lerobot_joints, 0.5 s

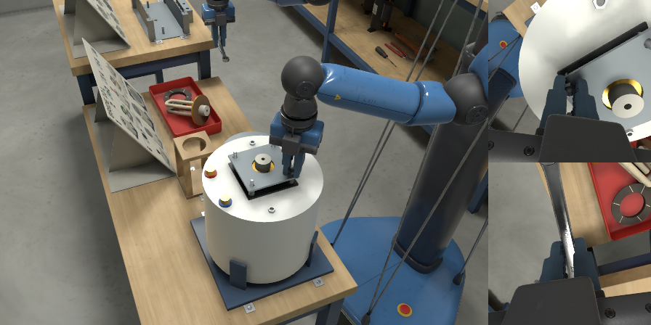R joints 63 25 66 0 -91 -136, 310 -663 929, -1 0 -100, 95 -30 -1, 13. L joints -28 21 87 0 -107 66, 500 -11 1007, 0 0 -100, 61 -79 0, 12. Torso joints 836. Base. Camera 955 526 1691, -38 -61 -69, -85 52 1
{"right_j1.pos": 62.8, "right_j2.pos": 24.6, "right_j3.pos": 66.3, "right_j4.pos": -0.3, "right_j5.pos": -91.0, "right_j6.pos": -135.5, "right_grip.pos": 14, "left_j1.pos": -28.4, "left_j2.pos": 20.5, "left_j3.pos": 86.5, "left_j4.pos": -0.1, "left_j5.pos": -107.1, "left_j6.pos": 66.3, "left_grip.pos": 13, "t1.pos": 835.9, "forward.pos": 0.0, "left.pos": 0.0, "turn_left.pos": 0.0}

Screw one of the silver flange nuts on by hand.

{"right_j1.pos": 62.8, "right_j2.pos": 24.4, "right_j3.pos": 66.6, "right_j4.pos": -0.3, "right_j5.pos": -91.1, "right_j6.pos": -135.5, "right_grip.pos": 0, "left_j1.pos": -28.3, "left_j2.pos": 20.5, "left_j3.pos": 86.4, "left_j4.pos": 0.0, "left_j5.pos": -107.3, "left_j6.pos": 0.6, "left_grip.pos": 0, "t1.pos": 835.9, "forward.pos": 0.0, "left.pos": 0.0, "turn_left.pos": 0.0}
